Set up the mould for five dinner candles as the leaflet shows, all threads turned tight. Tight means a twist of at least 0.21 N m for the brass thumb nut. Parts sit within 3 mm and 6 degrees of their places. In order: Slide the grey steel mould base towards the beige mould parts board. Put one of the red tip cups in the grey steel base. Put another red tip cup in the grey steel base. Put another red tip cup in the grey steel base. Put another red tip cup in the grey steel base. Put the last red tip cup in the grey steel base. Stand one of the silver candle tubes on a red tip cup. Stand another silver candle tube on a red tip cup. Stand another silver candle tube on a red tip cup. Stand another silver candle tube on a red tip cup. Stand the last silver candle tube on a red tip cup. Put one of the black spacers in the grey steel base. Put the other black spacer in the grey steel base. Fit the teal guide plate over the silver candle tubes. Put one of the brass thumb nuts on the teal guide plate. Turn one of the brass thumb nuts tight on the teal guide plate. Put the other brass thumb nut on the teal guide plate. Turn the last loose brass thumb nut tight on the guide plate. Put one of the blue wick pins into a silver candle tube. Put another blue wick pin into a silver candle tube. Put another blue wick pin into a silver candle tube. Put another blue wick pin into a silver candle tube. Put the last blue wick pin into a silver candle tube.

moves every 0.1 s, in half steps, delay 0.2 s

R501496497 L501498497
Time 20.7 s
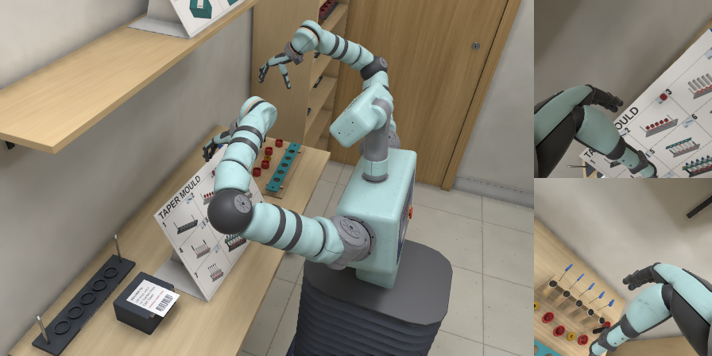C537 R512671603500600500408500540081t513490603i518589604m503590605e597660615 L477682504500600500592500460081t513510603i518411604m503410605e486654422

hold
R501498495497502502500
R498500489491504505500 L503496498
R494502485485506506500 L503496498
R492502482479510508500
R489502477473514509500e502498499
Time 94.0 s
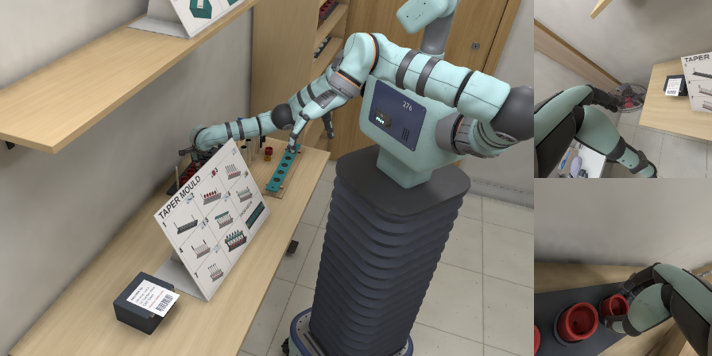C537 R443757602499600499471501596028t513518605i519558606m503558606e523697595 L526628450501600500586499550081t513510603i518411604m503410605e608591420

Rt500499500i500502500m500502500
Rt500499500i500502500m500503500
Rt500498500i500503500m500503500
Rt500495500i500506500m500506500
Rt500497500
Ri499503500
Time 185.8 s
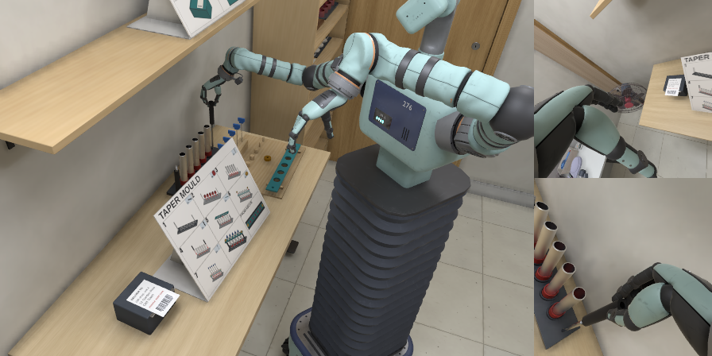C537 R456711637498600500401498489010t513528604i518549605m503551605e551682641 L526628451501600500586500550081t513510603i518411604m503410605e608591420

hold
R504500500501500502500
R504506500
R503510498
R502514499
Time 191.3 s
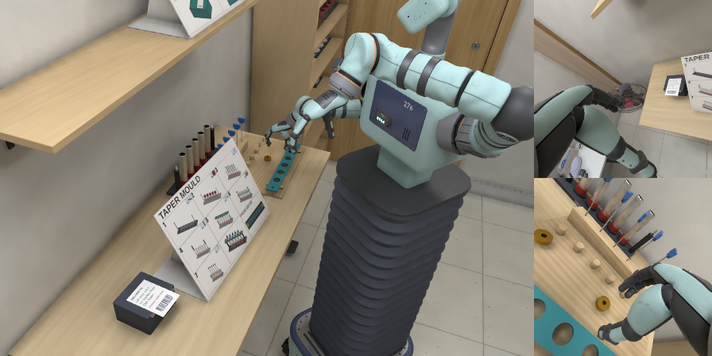C537 R522747615499600500405499532053t512506604i518572605m503572605e617694619 L526628450500600500586500550081t513510603i518411604m503410605e607591420

R521540476e501494506
R509520488e499498505
Re498498504
R500498500
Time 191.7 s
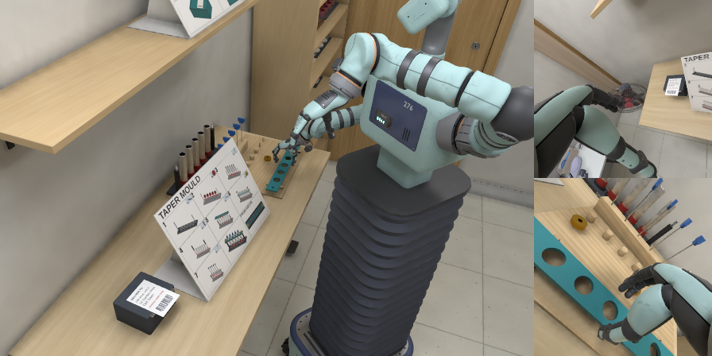C537 R527756609499600500405499532053t512506604i518572605m503572605e619692620 L526628450500600500586500550081t513510603i518411604m503410605e607591420

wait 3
R498498501
hold
R498498501
hold
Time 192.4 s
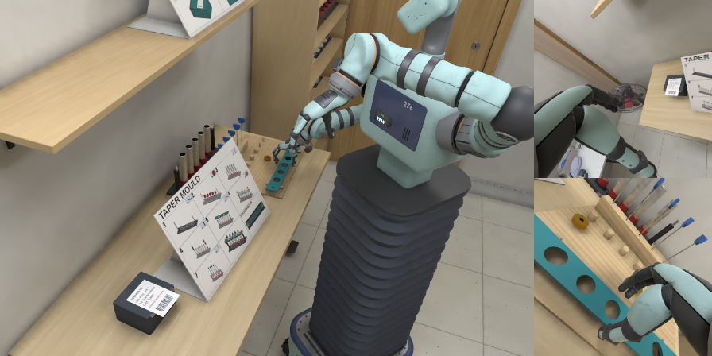C537 R527756609500600500405500532053t512506604i518572605m503572605e619692620 L526628450500600500586500550081t513510603i518411604m503410605e607591420

hold
hold
R500502500500502500500
R500508500
R500510500499500498500
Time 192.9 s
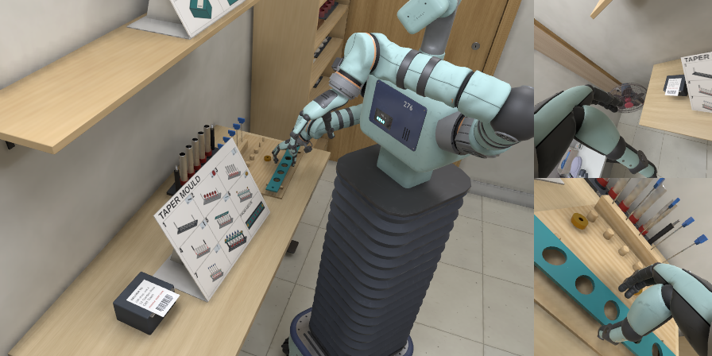C537 R527757609500600500405500532053t512506604i518572605m503572605e618693620 L526628450500600500586500550081t513510603i518411604m503410605e607591420

R502508499t500504500i500498500m500497500
R502504499t500506500i500496500m500495500
R500502500i500496500m500495500
Rt500505500i500495500m500495500
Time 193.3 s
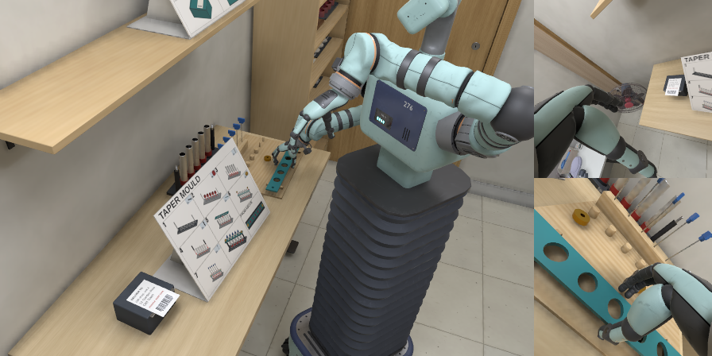C537 R527759609501600500405501533051t512508604i518571605m503571605e618693619 L526628450500600500586500550081t513510603i518411604m503410605e607591420

Rt500504500i500495500m500495500
Rt500499500i500495500m500498500
R500496500t500499500i500499500m500499500
R500484500t501505500i500498500
